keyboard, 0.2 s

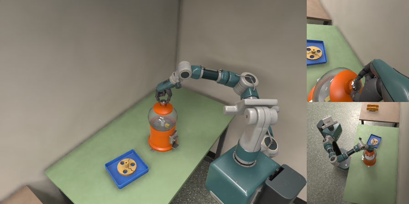R 48 736 958, 2 100 1, -98 1 20, 15, tips 13 26 124, 15 67 125, 7 45 63, -10 42 57, -22 41 51. Base. Camera 1910, -1 61 79, 100 1 0

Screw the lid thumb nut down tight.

> d1 f1 e22 x15
